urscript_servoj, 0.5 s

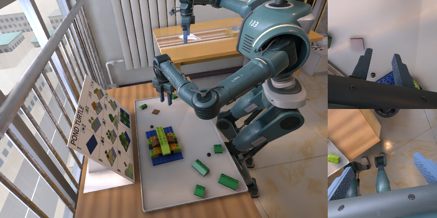R joints 96 52 -79 110 -81 103 -120, 420 -220 255, 0 0 -100, 0 -100 0, 110. L joints 66 38 -70 96 72 -97 -65, 478 179 92, 0 0 -100, -88 48 0, 37. Torso joints 342. Base. Camera 286 943 700, 20 -74 -64, -98 -19 -8
servoj([1.6749, 0.9065, -1.3852, 1.9225, -1.4153, 1.7989, -2.1014]) # right
rq_move(0) # right
servoj([1.1561, 0.6699, -1.2141, 1.6811, 1.2589, -1.6958, -1.1359]) # left
rq_move(168) # left
set_torso([0.342])
set_base([0.000, 0.000, 0.0000])

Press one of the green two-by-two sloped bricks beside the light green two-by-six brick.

servoj([1.1410, 0.3574, -1.2449, 1.5463, 1.1615, -1.7124, -0.6536]) # left
